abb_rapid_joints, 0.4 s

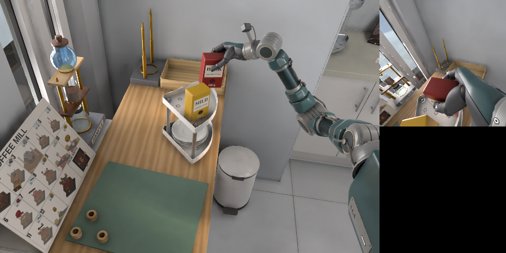R joints 2 57 48 106 43 -83 75, 461 -592 348, 74 20 -64, 24 -97 -3, 46, tips 15 14 124, 21 75 125, 4 75 125, -13 75 121, -28 74 109. Torso joints 754. Base. Camera 527 436 993, 0 -73 -69, -100 -5 5
MoveAbsJ [1.6,56.5,47.8,106.4,43.4,-83.2,74.7], vmax, fine, tool0;
g_MoveTo 45.8;
Set_thumb [14.7,14.0,124.4];
Set_index [20.9,74.6,125.1];
Set_middle [3.8,75.0,125.4];
Set_ring [-12.7,74.8,121.2];
Set_little [-27.8,74.2,109.1];
Set_torso [754.0];
Set_base [0.0,0.0,0.0];

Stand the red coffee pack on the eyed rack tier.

MoveAbsJ [2.5,54.6,42.3,100.2,40.4,-73.9,72.3], vmax, fine, tool0;
g_MoveTo 30.8;
Set_thumb [15.4,26.3,123.1];
Set_index [21.0,68.5,124.1];
Set_middle [3.9,72.0,124.8];
Set_ring [-12.7,73.3,120.9];
Set_little [-27.6,73.5,109.3];
Set_base [-0.1,0.0,0.0];
